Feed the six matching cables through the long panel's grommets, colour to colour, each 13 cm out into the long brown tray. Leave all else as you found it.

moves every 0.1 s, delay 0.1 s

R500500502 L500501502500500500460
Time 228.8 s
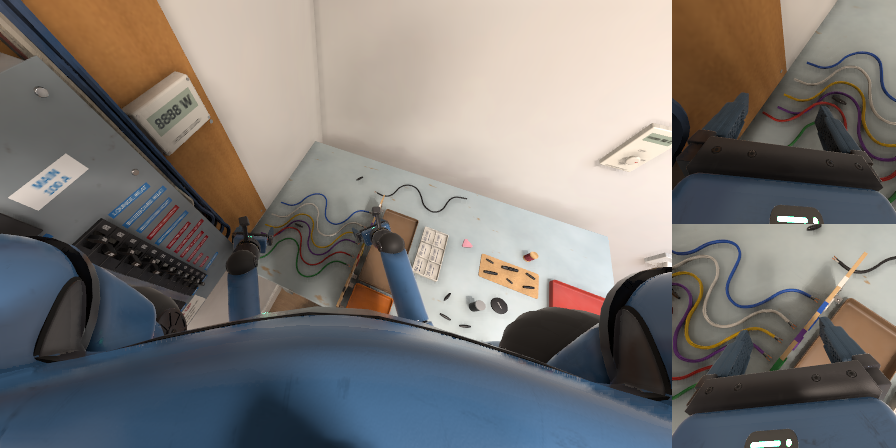C562 R532698355481574565592490538094e558652238 L431683344484563576597523501094e455647221

R498494499498498500500 L504501502500502499460
R499486497496496499500 L514500505499506497460
R500480497493492499500 L527499510499510496460
R501476498491488501460 L539499514499513495460
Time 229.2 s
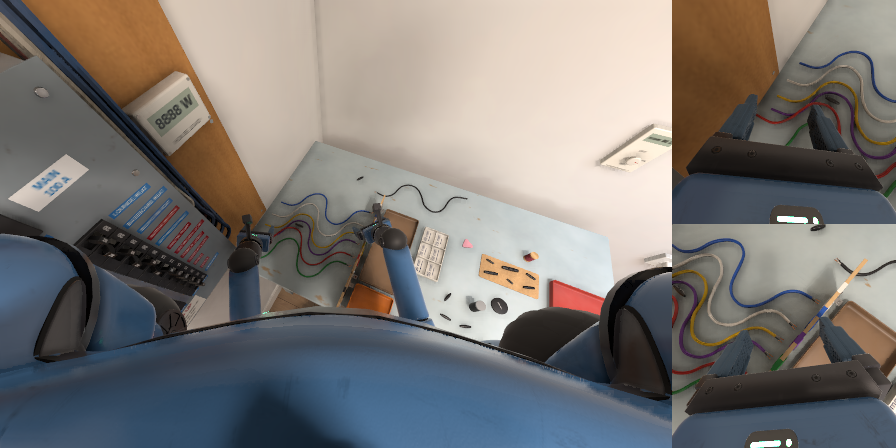C562 R533692355478578559589492545094e559653242 L438683348493564577598519493057e455648224

R500474499491485502460 L546499515498516494471
R498475498492484502460 L547498514498517493500
R497478497493484503462 L546497511499517493500
R497482496495483504500 L546495507500517493500
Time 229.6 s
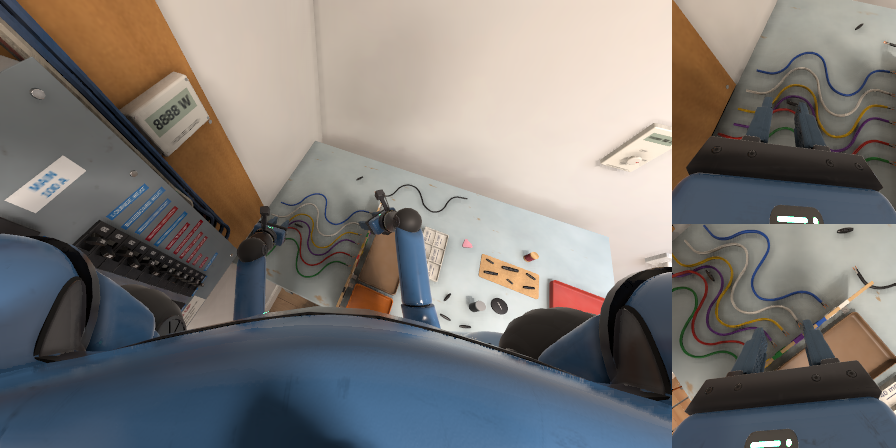C562 R532682353463583543576501565037e557653251 L458682353518565574595510469028e451650230

R497487495497483505500 L546492504500517494500
R498490496498483506500 L546492502500517494500
R499493497499483506500 L540492501500515494500
R500497496501483506500 L530494500500511496500
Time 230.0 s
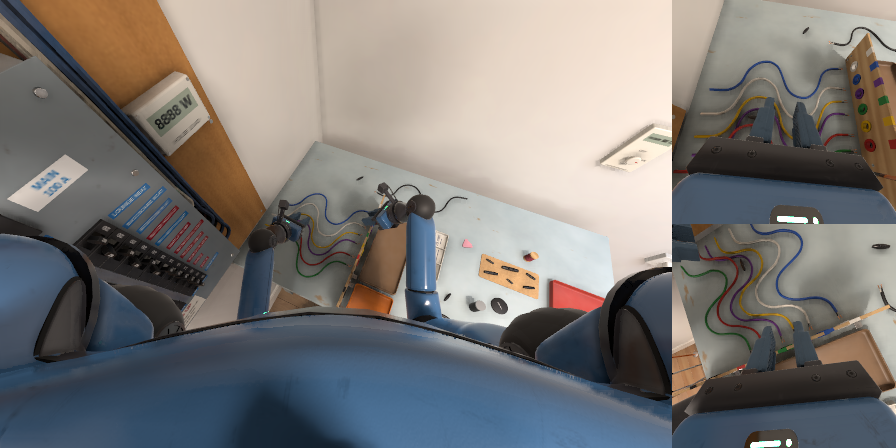C562 R531677352447580528556509582028e558652259 L478679355541563567585502447028e449651236

R500498496502483507500 L518496499500507498500
R501499495503484507500 L507498499
R502498495504484507500 L501499500500501499500
R502498494505484507500
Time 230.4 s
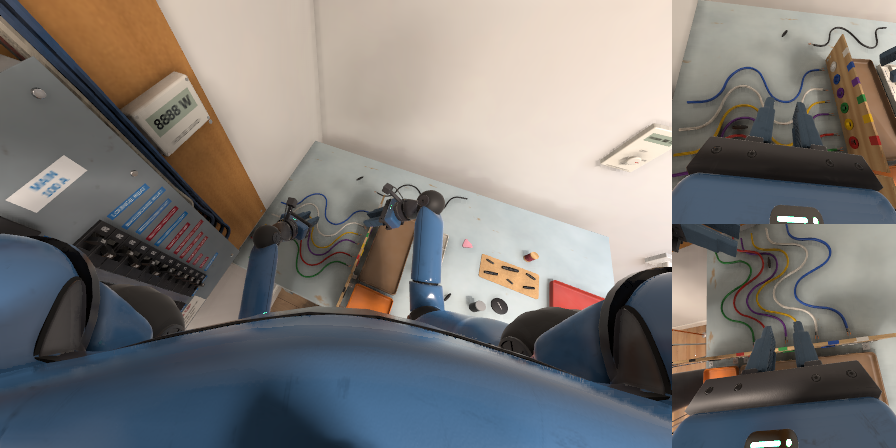C562 R531676350433572516532509594028e560651263 L482678354546562564581500442028e449652238

R504498495505485507500
R505499495506486507500
R505499495506488506500
R505499496505490505500
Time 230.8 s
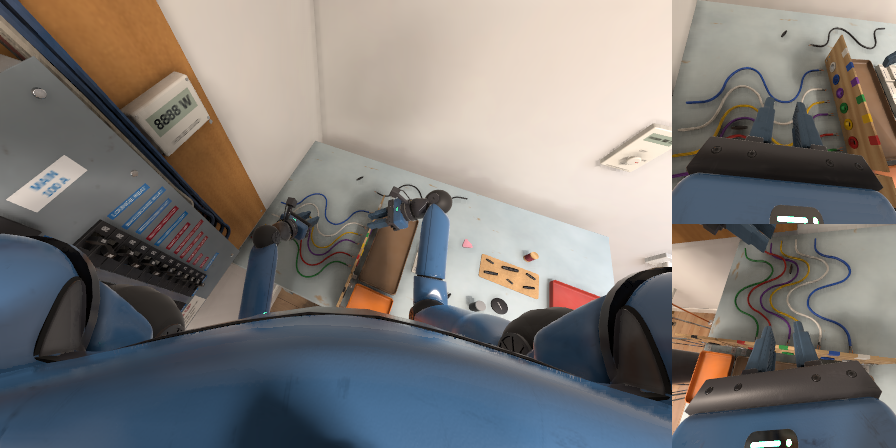C562 R533676347423564507511503599028e562651266 L482678354546562564581500442028e449652238

R503499497503494503500 L500499499
hold
hold
hold
B501501495
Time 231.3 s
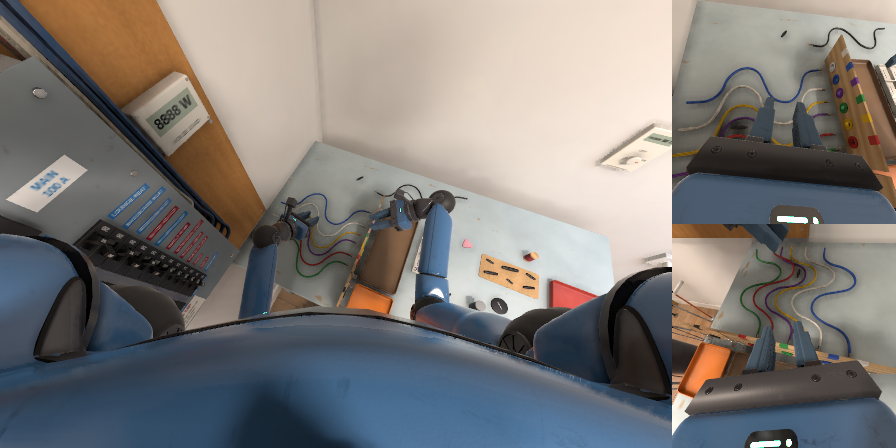C562 R534676347421561504505500600028e562650267 L482678354546562564581500442028e449652238

B502505483
B504510467
B506514452
B508516442
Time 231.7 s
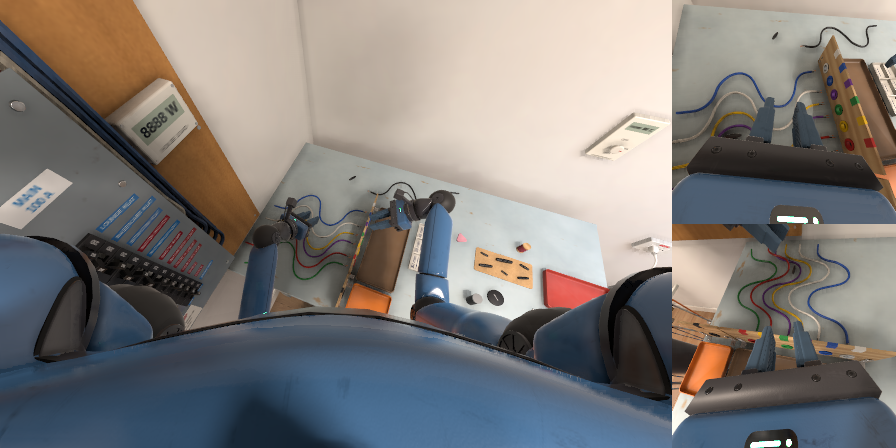C562 R534676347421561504505500600028e562650267 L482678354546562564581500442028e448652238

B509518437
B509519435
B508517439
B507514447
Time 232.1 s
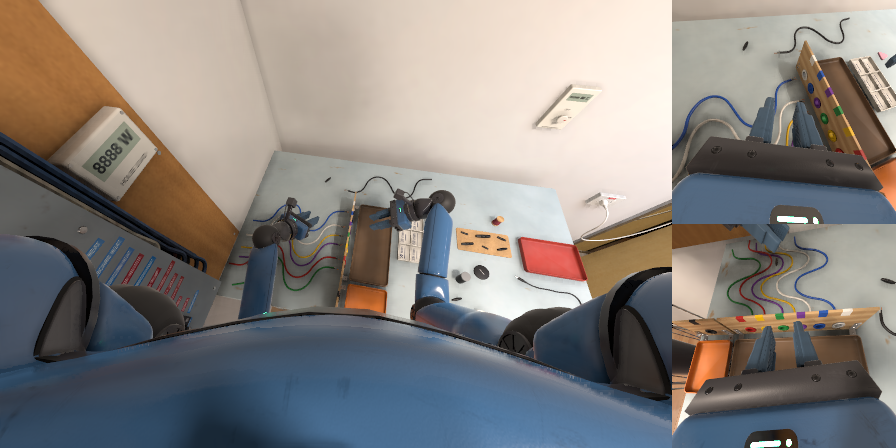C562 R534676347421562504506500600028e563650267 L483678354546562564581500442028e449652237

B505511460
B503507475
hold
hold
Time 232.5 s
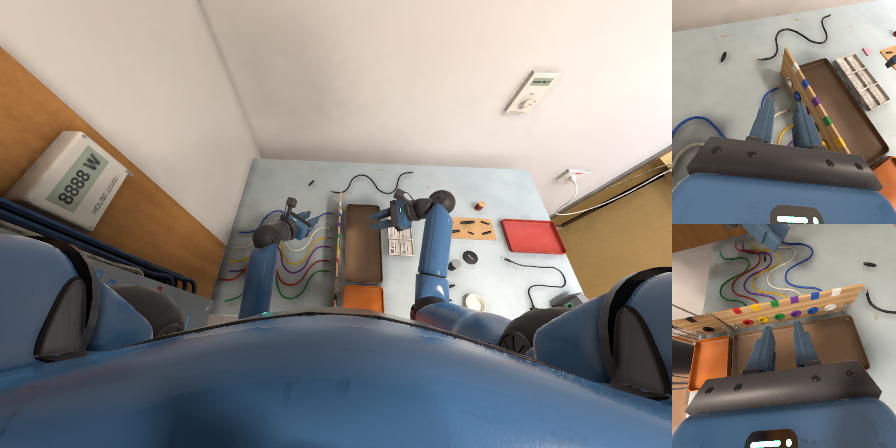C562 R534676347421562504506500600028e563650267 L483678354546562564581500442028e449652237

B500500500
R500503500e500503500 L500503500e500503500
R500510500e500510500 L500510500e500510500
R500517500e500517500 L500517500e500517500
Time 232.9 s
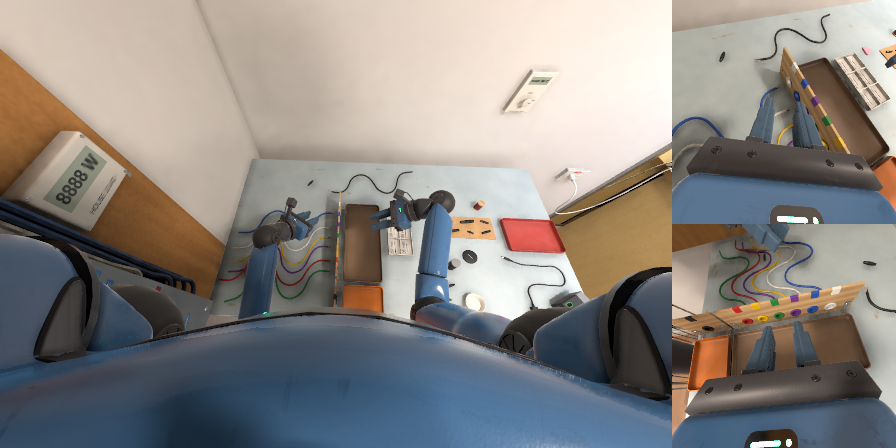C562 R534676347421562504505500600028e562650267 L482678354546562564581500442028e449652238

R500523500e500520499 L500523500e500520500
R500525500e500520499 L500525500e500520500
R500522500e500520500 L500522500e500520500
R500519500e500520500 L500519500e500520500
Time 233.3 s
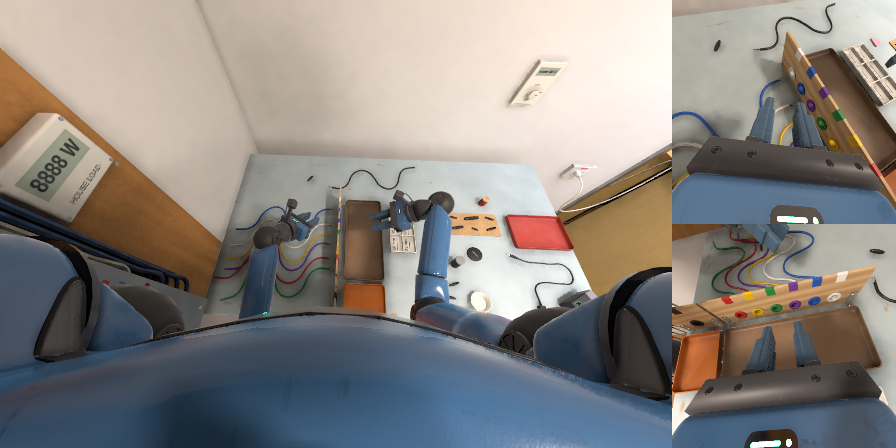C562 R534677347421561504506500600028e562650267 L482680354546562564581500442028e449652237

R500518500e500520500 L500518500e500520500
R500515500e500520500 L500515500e500520500
R500508500e500515500 L500508500e500515501
hold
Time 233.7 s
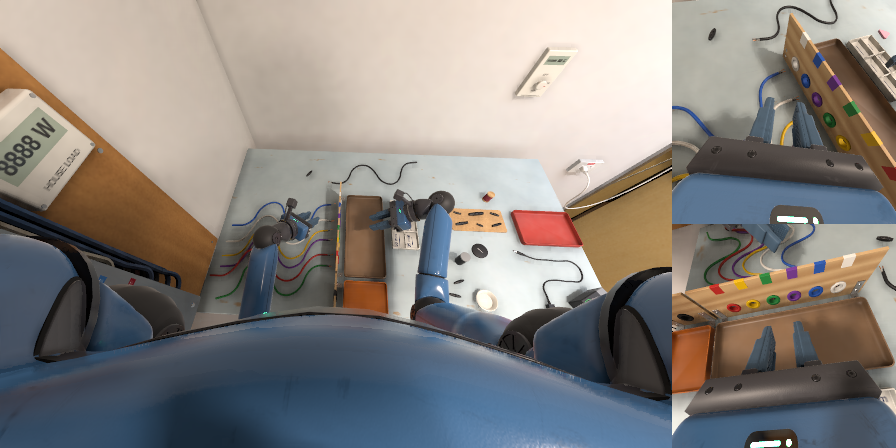C562 R534676347421562504506500600028e562650267 L482678354546562564581500442028e449652238

hold
hold
hold
L496501499500508500500
